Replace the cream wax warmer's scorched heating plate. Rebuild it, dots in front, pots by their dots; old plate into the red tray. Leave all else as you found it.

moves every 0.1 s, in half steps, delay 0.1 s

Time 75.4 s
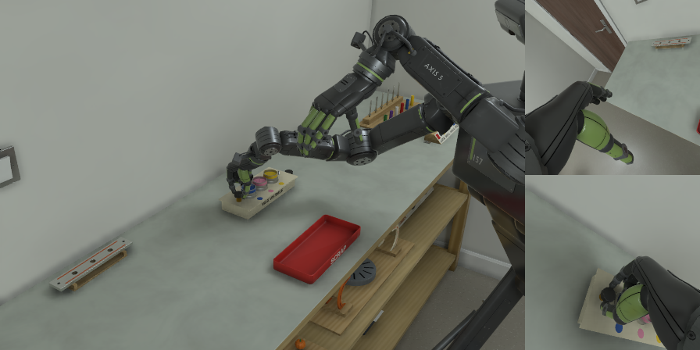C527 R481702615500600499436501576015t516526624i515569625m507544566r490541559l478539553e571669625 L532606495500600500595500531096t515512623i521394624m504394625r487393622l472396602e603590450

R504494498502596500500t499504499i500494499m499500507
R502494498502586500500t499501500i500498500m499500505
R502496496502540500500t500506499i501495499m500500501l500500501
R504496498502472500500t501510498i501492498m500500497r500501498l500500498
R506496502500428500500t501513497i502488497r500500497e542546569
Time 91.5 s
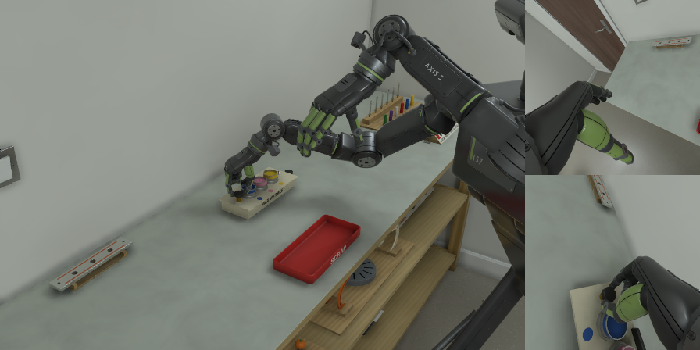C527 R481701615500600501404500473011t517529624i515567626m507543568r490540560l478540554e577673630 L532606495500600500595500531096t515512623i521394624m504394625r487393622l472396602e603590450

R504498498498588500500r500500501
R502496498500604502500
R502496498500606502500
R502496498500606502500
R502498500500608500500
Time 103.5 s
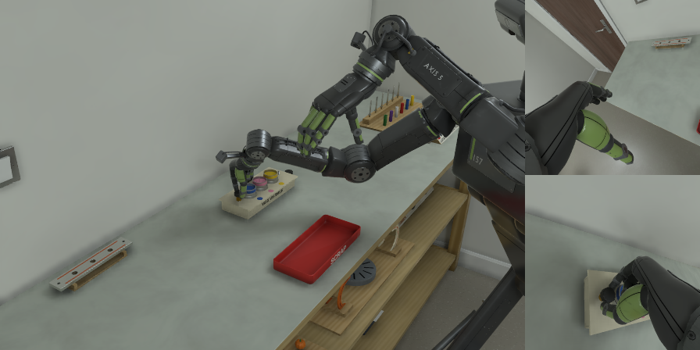C527 R481701615499600499466500594013t515527624i515566625m506543570r490541562l478539556e567672606 L532606495500600500595500531096t515512623i521394624m504394625r487393622l472396602e603590450

R502496498500554500500t501512497i501490497m500500497r500500497l501500497
R502496500500492500500m500500497r500500497l501500497
R504496500500440500500t503512497i502490497m500500497r500500497l501501497e535550543
R504496500500412500500m500500497r500500497l500501498
R502496500500398498500m500500497l500500498
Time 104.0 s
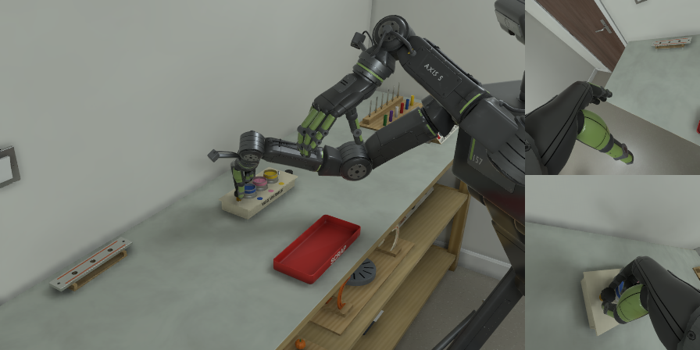C527 R481701614500600500468500595010t515529624i516565625m507543569r490540561l479540555e563668602 L532606494500600500595500531096t515512623i521394624m504394625r487393622l472396602e603590450

R502496500500394500500t501511497m500500497r500501497l500500498
R502496498500394500500
R502496498500394500500t500511497m500500497r500501498l500501498
R502496498500394500500t500510498i501490498m500501498
R502498498498394500500t500504499i500495499m500501500l500501500
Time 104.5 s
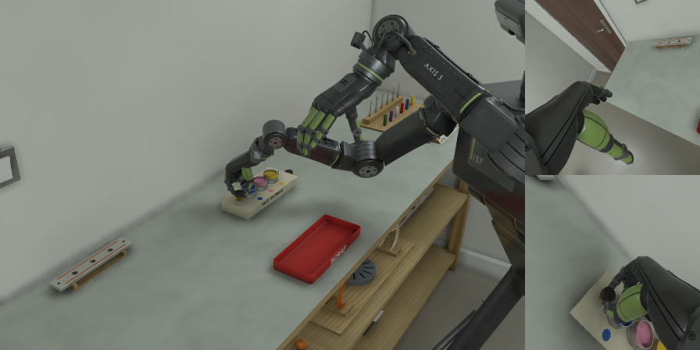C527 R481701615500600500403500524010t515529624i516565625m507543564r490541557l479540552e576677622 L532606495500600500595500531096t515512623i521394624m504394625r487393622l472396602e603590450

R504498498498396498500t500499500i501500500m500500502r500500501l500499501
R504496498498426500500t500498500i500501500l500499501
Rt500499500
R502498498500494500500
hold
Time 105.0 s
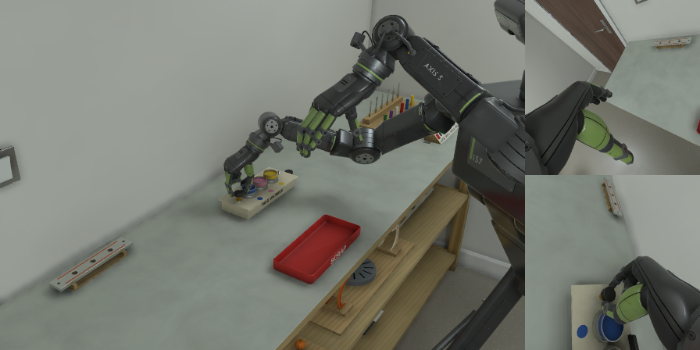C527 R481701615500600500407500462013t515528624i516567625m507544566r490541558l478540553e576670632 L531606495500600500595500531096t515512623i521394624m504394625r487393622l472396602e603590450

hold
R504498498500544500500i501499499
R504498498500588500500i501498499
R504498498500606502500
R502496498500606502500
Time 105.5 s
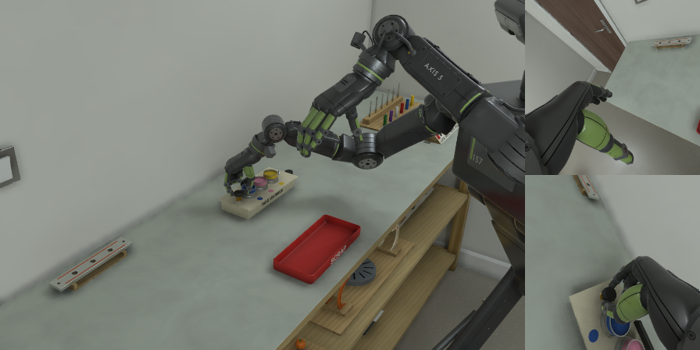C527 R481702615501600500400501503013t515528624i516567624m507544566r490541558l478540553e578674629 L532606495500600500595500531096t515512623i521394624m504394625r487393622l472396602e603590450

R502496498500606502500
R502496500502606500500i500498500
R502496498502606500500
R502496498502606500500i499502501m500500508r500499508l501499507
R502496498502596500500t501506499i500498500m500500507r500499507l501500506
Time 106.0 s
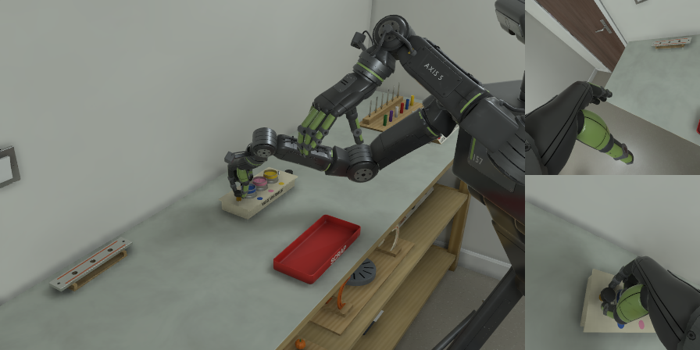C527 R481701615500600499449500586013t515527624i516566625m507543566r490541558l478540553e570674610 L532606495500600500595500531096t515512623i521394624m504394625r487393622l472396602e603590450

R502496498500584500500t501511497i500493498m500500502r499500502l501501502
R504496498500554500500t502513497i501491497m500500497r500500497l501501497
R504494500502492500500t503513497i501491497r500500497l501500497
R504494502500440500500i501491498m500500497r500500497l500500498
R504494502500412500500t502511498m500500497r500500497l500500498
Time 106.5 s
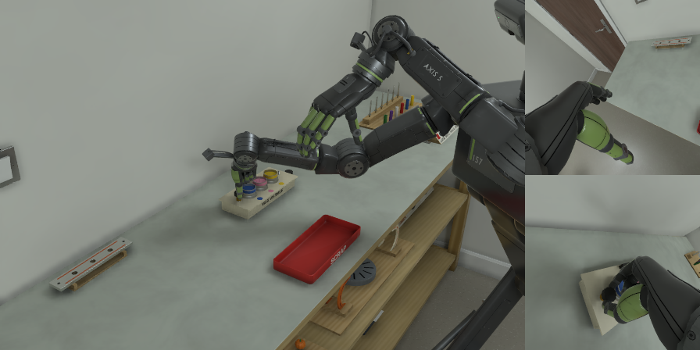C527 R481701614500600500483500598010t515529624i516566624m507543569r490540561l479540555e561665599 L531606494500600500595500531096t515512623i521394624m504394625r487393622l472396602e603590450

R502494502500400500500m500500497l500500498e550548575
R502494500500394498500t499511497m500500497r500501497l500501498
R502494500500392498500
R502494500500392500500t499512497i501489497m500501498l500501499
R502494498500392502500
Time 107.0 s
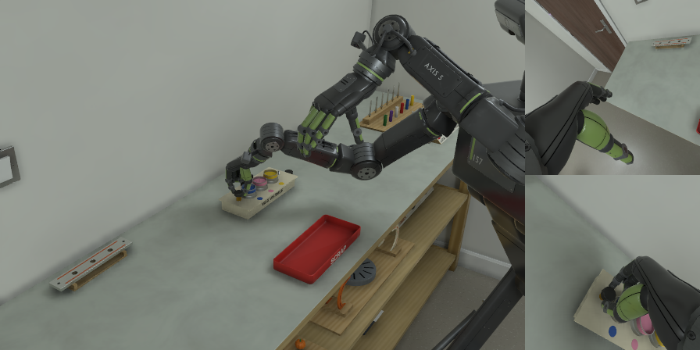C527 R481701615501600500410501544010t516530624i516566625m507543565r490541557l479541552e574676618 L532606495500600500595500531096t515512623i521394624m504394625r487393622l472396602e603590450

R502494498500392500500i502488497m500501499r499501499l500501499
R502494500498394500500
R502492500498424502500
R502494500498466502500
hold
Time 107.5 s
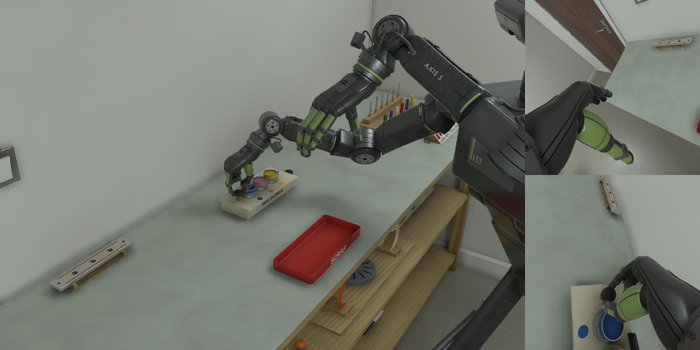C527 R481701615500600500407500463010t514530624i516566625m507544563r490542556l478542551e576671632 L532606495500600500595500531096t515512623i521394624m504394625r487393622l472396602e603590450

hold
hold
hold
R502480498
R500466494500502500500
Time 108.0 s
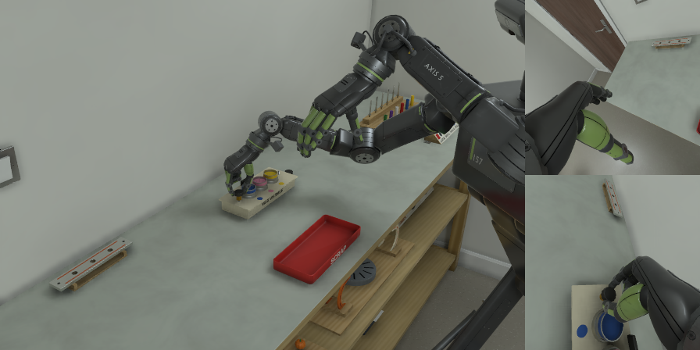C527 R481700615500600500408500462010t514530624i516566625m507544563r490542556l478542551e576670632 L532606495500600500595500531096t515512623i521394624m504394625r487393622l472396602e603590450

R496466490500512500500
R494476488500522500500
R494484488500528500500
R494490488500532500500
R494494486500534502500
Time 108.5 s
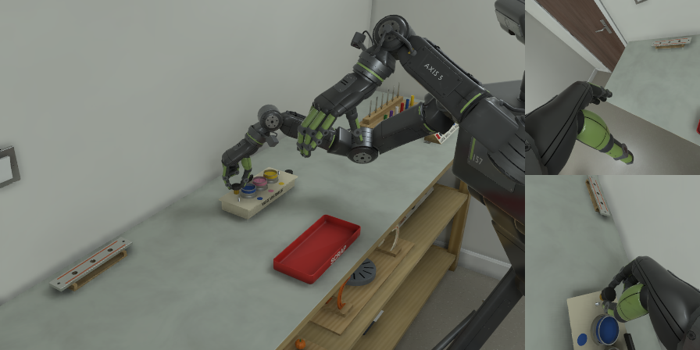C527 R479694612500600499402500479010t514530624i516566625m507544563r490542556l478542551e574669630 L532606495500600500595500531096t515512623i521394624m504394625r487393622l472396602e603590450

R494496484500536502500
R491498480500542500500
R487496478502548500500
R489496478502548500500
R491498480500542500500
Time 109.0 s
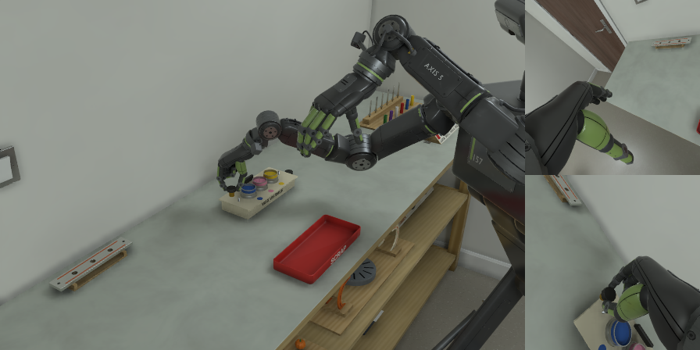C527 R476694608500600500402500518010t514530624i516566625m507545563r490542556l478542551e571671622 L532606495500600500595500531096t515512623i521394624m504394625r487393622l472396602e603590450

R492500484500538502500
R494500488500534502500
R496502490500534500500
R496504488500532500500
R494520488502522500500
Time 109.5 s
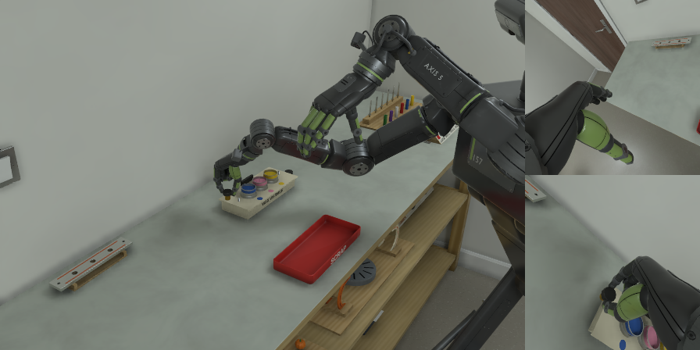C527 R474695604500600499414500551010t514530624i516566625m507544563r490542556l478542551e567670612 L532606495500600500595500531096t515512623i521394624m504394625r487393622l472396602e603590450

R494536490502512500500
R498550492
R502556498
R504548500
R504532500
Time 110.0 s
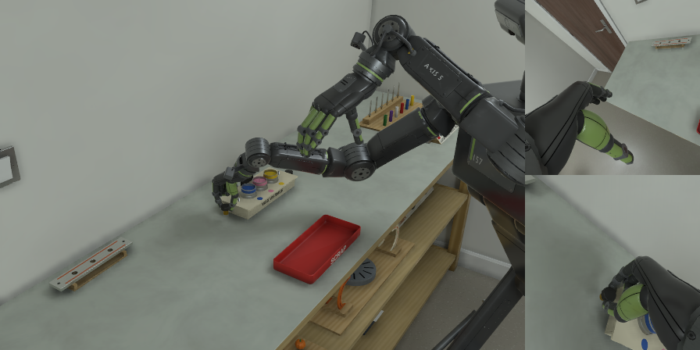C527 R472707602500600500418500558010t514530624i516566625m507544563r490542556l478542551e567672607 L532606495500600500595500531096t515512623i521394624m504394625r487393622l472396602e603590450

R504520498
R504514498t501509498i500491498r500501499
Rt500503499i500497499r500501500
R502498500t500499500i500501500r500499500
Rt500497500i501503500r500499500
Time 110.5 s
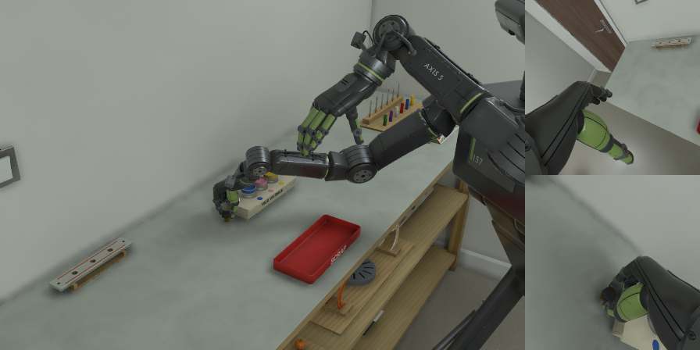C527 R472712602500600500418500558011t514529624i515566625m507544563r490543556l478542551e568673607 L532606495500600500595500531096t515512623i521394624m504394625r487393622l472396602e603590450

Rt500495500i501505500
hold
Rt501495500i500502500m500499503r500499502l500499501
Ri499500500m500500506r500499504l500500503
Ri499500500m500500506l500499503
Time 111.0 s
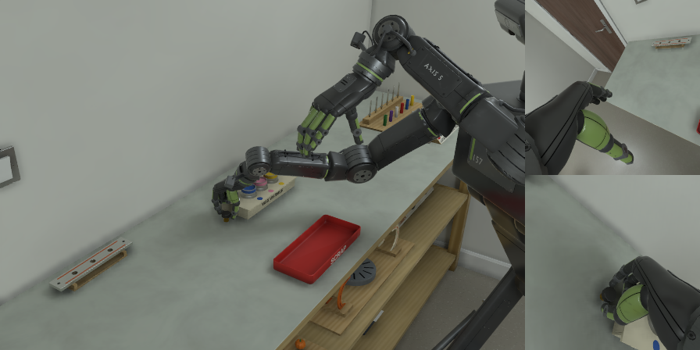C527 R472712602500600500418500558019t514523624i516571625m507544565r490541557l478541552e568673607 L532606495500600500595500531096t515512623i521394624m504394625r487393622l472396602e603590450

Rm499500506r500500506l501497504
Rm499499505l501498505
Rr500500504
Rm500500502
Rr500500502l500500502
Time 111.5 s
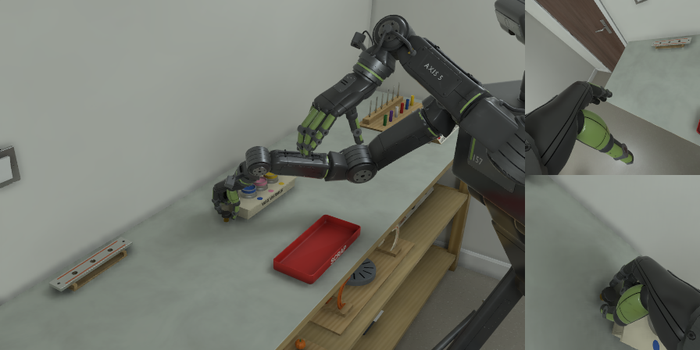C527 R472712602500600500418500558020t515522624i516572625m506543573r490540565l479539558e568673607 L532606495500600500595500531096t515512623i521394624m504394625r487393622l472396602e603590450

hold
R502496498m500500501
hold
hold
R504496498
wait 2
R502476498
R502456498
R502438498
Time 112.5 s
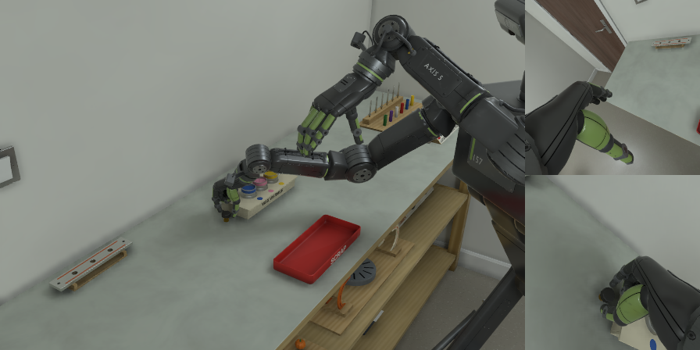C527 R472709602500600500418500558020t515522624i516572625m506543574r490540566l478539560e568673607 L532606495500600500595500531096t515512623i521394624m504394625r487393622l472396602e603590450

R504434498
R502444500
R502462500
R504480498
hold
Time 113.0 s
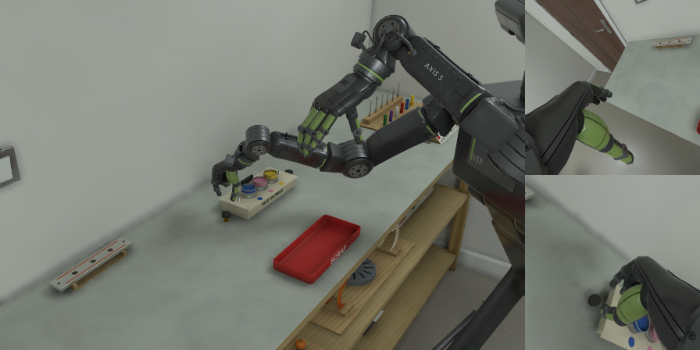C527 R472696602500600500418500558020t515522624i516572625m506543574r490540566l478539560e565669608 L532606495500600500595500531096t515512623i521394624m504394625r487393622l472396602e603590450

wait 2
Rt500499501i500502501
Rt500492501i501510502m500501511
Rt500480502i501521502m499514534
Rt501471499i504527499m499543548
Rt501474497i506523497m500558538
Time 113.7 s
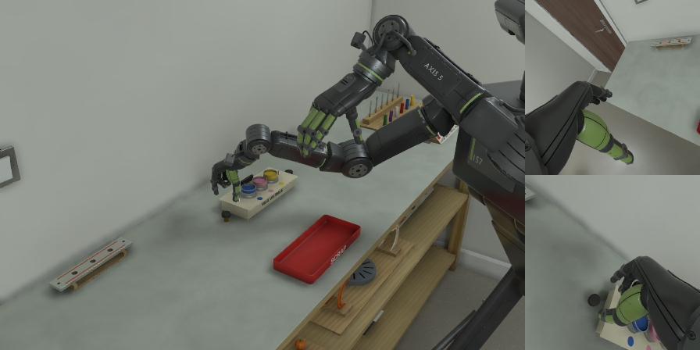C527 R472696602500600500418500558044t514509626i516588628m505548598r490540566l478539560e565669608 L532606495500600500595500531096t515512623i521394624m504394625r487393622l472396602e603590450

Ri507514497m501544517
Rm501527502
hold
hold
R504496504t500505501i500497501m500496500
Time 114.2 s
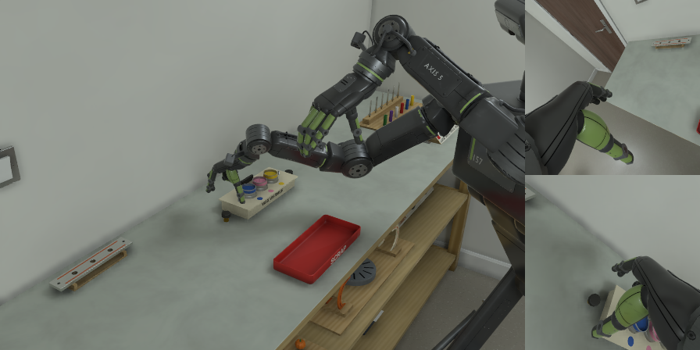C527 R472696602500600500418500558096t515488623i524606624m506605625r490540566l478539560e565669608 L532606495500600500595500531096t515512623i521394624m504394625r487393622l472396602e603590450

R506498508t500517501i500488501m500488500
R508498514m500488500
R509496520498500498500t500513500i500488500m500488500
R511496526t500514500i500489500m500488500
R511498530t500515500i500488500m500488500
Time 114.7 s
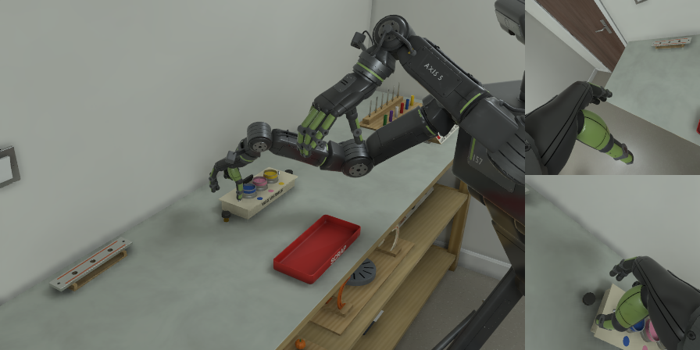C527 R474696606501600499418501558070t515506624i524591625m506591625r490540566l478539560e566670610 L532606495500600500595500531096t515512623i521394624m504394625r487393622l472396602e603590450

R513498534t500516500i500489500m501488500
R515496538498500498500t500512500i500489500m501488500
R517498541t500509500i500488500m500488500
R517498543498500498500t500508500i500488500m500488500
R517498543t500507500i500487500m500488500e509498532
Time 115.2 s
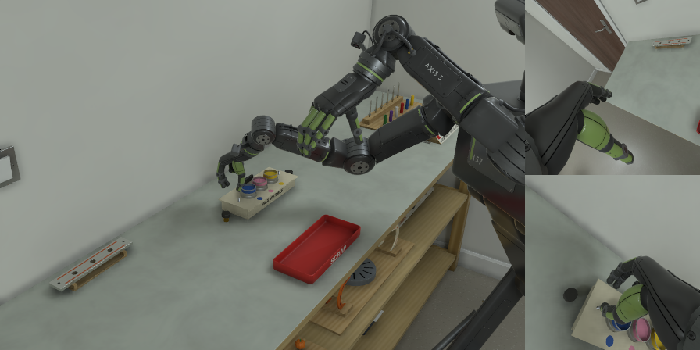C527 R477697616502600498418503558032t515526624i524573626m506572626r490540566l478539560e569671616 L532606495500600500595500531096t515512623i521394624m504394625r487393622l472396602e603590450

R517498545500500498500t500502499i500498499m500498499
R517498545498500498500t500502500i500495500m500496500
R515498542498500498500t500502499i500498499m500498499
R515496540500500498500t500507499i499494499m500495499r500500498l501500498
R517498539500500498500t499500500i500499500m500499500r500499500l501500500
